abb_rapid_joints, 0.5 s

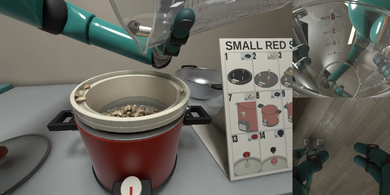R joints 100 89 -74 100 105 -99 120, 437 -380 310, -1 -5 -100, 7 -100 4, 40, tips 0 -29 146, 12 28 147, -12 28 146. L joints 62 64 -70 95 15 98 79, 315 152 332, -60 -62 51, -43 -28 -86, 102, tips 0 61 146, 12 -58 147, -12 -58 147. Torso joints 474. Base. Head 46 29. Camera 171 65 272, 61 63 -48, 72 -70 0
T_ROB_R: MoveAbsJ [100.2,89.4,-73.9,100.1,105.5,-98.5,119.9], vmax, fine, tool0;
T_ROB_R: g_MoveTo 40.0;
T_ROB_R: Set_thumb [0.0,-29.0,145.6];
T_ROB_R: Set_index [11.5,27.8,146.7];
T_ROB_R: Set_middle [-11.5,28.2,146.4];
T_ROB_L: MoveAbsJ [61.9,63.9,-70.2,95.0,15.0,98.2,78.8], vmax, fine, tool0;
T_ROB_L: g_MoveTo 101.6;
T_ROB_L: Set_thumb [0.0,60.7,145.6];
T_ROB_L: Set_index [11.5,-58.3,146.6];
T_ROB_L: Set_middle [-11.5,-57.8,146.5];
Set_torso [473.6];
Set_base [0.0,0.0,0.0];
Set_head [45.8,28.9];

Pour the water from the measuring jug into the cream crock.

T_ROB_R: g_MoveTo 40.1;
T_ROB_R: Set_thumb [0.0,-28.8,145.7];
T_ROB_R: Set_index [11.5,27.6,146.9];
T_ROB_R: Set_middle [-11.5,27.9,146.7];
T_ROB_L: MoveAbsJ [64.2,72.4,-73.6,100.2,14.0,91.9,89.9], vmax, fine, tool0;
T_ROB_L: g_MoveTo 87.2;
T_ROB_L: Set_thumb [0.0,26.8,145.5];
T_ROB_L: Set_index [11.5,-31.2,146.7];
T_ROB_L: Set_middle [-11.5,-28.9,145.9];
Set_base [0.2,-0.2,0.0];
